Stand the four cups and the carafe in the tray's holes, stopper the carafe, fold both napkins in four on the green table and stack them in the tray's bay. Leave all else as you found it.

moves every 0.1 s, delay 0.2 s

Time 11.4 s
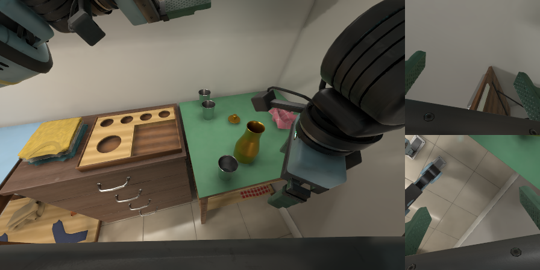C549 R535566283504600507549492587110e609522285 L495492323597477505517584551110e380534284

L471506548449488479500
L468515547449488478500
L465524545450488478500
L464533541451487477500e490508491
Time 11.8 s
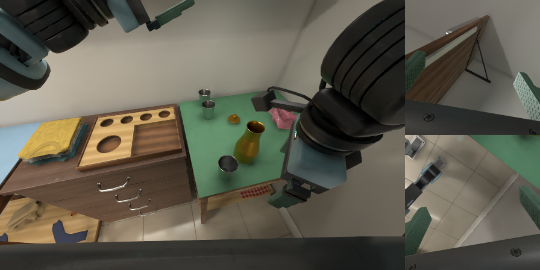C549 R535566283504600507549492587110e609522285 L482494344583468545543589484110e375538281

L463541536453486477500e491507491
L462548530454485477500e490507490
L462553523455484477500e492506491
L462559516456482478500e492507491
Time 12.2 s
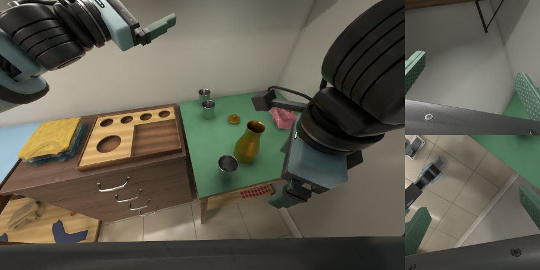C549 R535565283504600507549492587110e609522285 L466511360562488577574540446110e371542276

L463560506459481479500e493505491
L464562498461479481500e491506490
L466560491463479483500e494505492
L467558485465478485500e494505492
